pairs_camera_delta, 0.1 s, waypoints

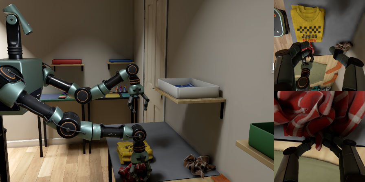R 21 428 1190, 7 98 20, 92 -14 36, 18, tips 0 -18 146, 12 18 146, -12 16 147. L 15 106 1407, 17 98 13, 97 -19 18, 50, tips 0 34 145, 12 -33 147, -12 -33 146. Base. Camera 1413, 1 -98 -18

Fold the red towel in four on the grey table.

R: position x=-1 y=+1 z=-1 grip=-6 thumb thumb_x=+0 thumb_y=+3 thumb_z=+0 index index_x=+0 index_y=-3 index_z=+0 middle middle_x=+0 middle_y=-4 middle_z=+0 | L: position x=+0 y=+0 z=+0 rotation rx=-0.4 ry=+0.0 rz=+0.0 thumb thumb_x=+0 thumb_y=+0 thumb_z=+0 index index_x=+0 index_y=+0 index_z=+0 middle middle_x=+0 middle_y=+0 middle_z=+0 | base forward=+1 left=+0 turn_left=+0.0
